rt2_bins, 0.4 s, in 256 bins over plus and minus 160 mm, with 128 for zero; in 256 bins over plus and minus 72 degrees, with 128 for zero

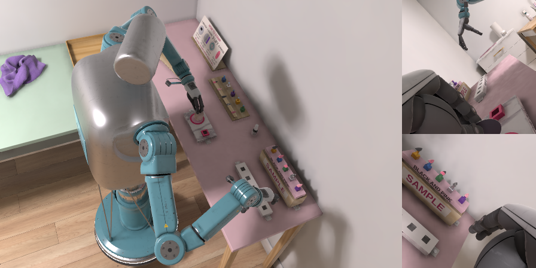R 364 -436 1003, 0 0 -100, 100 0 0, 96, tips 15 -12 123, 21 106 124, 4 106 125. L 384 145 873, 8 -53 -85, -13 84 -53, 0, tips 15 -41 124, 20 -52 125, 5 -52 125. Base. Camera -157 -846 2213, 30 51 -80, 91 -40 9

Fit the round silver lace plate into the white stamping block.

0 128 128 128 128 128 128 0 128 128 128 128 128 128 128 128 128 128 126 127 128 128 128 255 129 129 129 128 128 128 128 129 128 128 128 128
